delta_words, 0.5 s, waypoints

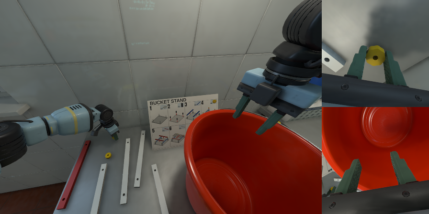R 232 210 193, 0 100 0, 46 0 -89, 52. L -292 579 400, 0 100 1, -72 0 69, 30. Base. Head 0 40. Camera 614, 0 64 77, 100 0 0

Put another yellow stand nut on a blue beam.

R near 1 L right 26 up 65 near 78 tipaway 0 close 9 B500500500
